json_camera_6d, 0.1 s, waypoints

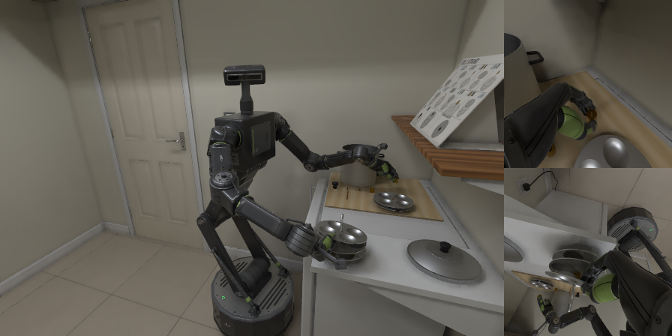R 258 222 808, 69 -29 67, -9 87 48, 0, tips 14 40 124, 23 54 125, 6 56 123, -10 43 56, -22 41 51. L 706 53 1255, 57 81 -14, -61 31 -73, 15, tips 15 -31 124, 25 -61 126, 6 -59 125, -10 -43 56, -22 -41 51. Base. Camera 1450, -4 -94 -34
{"right": {"position": [0.258, 0.222, 0.808], "rotation": [0.723, 0.388, -0.572, -0.090, 0.873, 0.479], "gripper": 0.000, "thumb": [0.014, 0.040, 0.124], "index": [0.023, 0.054, 0.125], "middle": [0.006, 0.056, 0.123], "ring": [-0.010, 0.043, 0.056], "little": [-0.022, 0.041, 0.051]}, "left": {"position": [0.706, 0.053, 1.255], "rotation": [0.546, -0.499, -0.673, -0.615, 0.308, -0.726], "gripper": 0.015, "thumb": [0.015, -0.031, 0.124], "index": [0.025, -0.061, 0.126], "middle": [0.006, -0.059, 0.125], "ring": [-0.010, -0.043, 0.056], "little": [-0.022, -0.041, 0.051]}, "base": [0.000, 0.000, 0.000]}

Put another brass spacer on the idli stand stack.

{"right": {"position": [0.253, 0.223, 0.802], "rotation": [0.716, 0.391, -0.578, -0.087, 0.872, 0.482], "gripper": 0.017, "thumb": [0.015, 0.032, 0.123], "index": [0.023, 0.063, 0.125], "middle": [0.006, 0.066, 0.125], "ring": [-0.010, 0.042, 0.060], "little": [-0.022, 0.040, 0.054]}, "left": {"position": [0.647, 0.062, 1.193], "rotation": [0.405, -0.416, -0.814, -0.812, 0.247, -0.529], "gripper": 0.000, "thumb": [0.017, -0.040, 0.122], "index": [0.023, -0.054, 0.124], "middle": [0.006, -0.055, 0.124], "ring": [-0.010, -0.043, 0.056], "little": [-0.021, -0.041, 0.052]}, "base": [0.000, 0.000, 0.000]}
